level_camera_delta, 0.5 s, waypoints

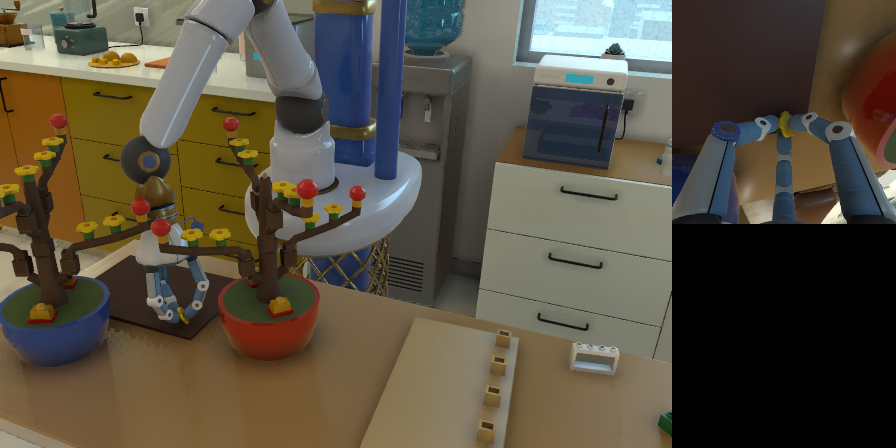R -248 555 844, 15 97 -19, 60 -24 -76, 12, tips 0 -15 145, 13 7 145, -11 6 143. Base. Camera 585, 1 42 91, 100 -1 0

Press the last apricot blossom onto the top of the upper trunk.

R499488504500500500501t500500501i498500500m499501501 B500500500
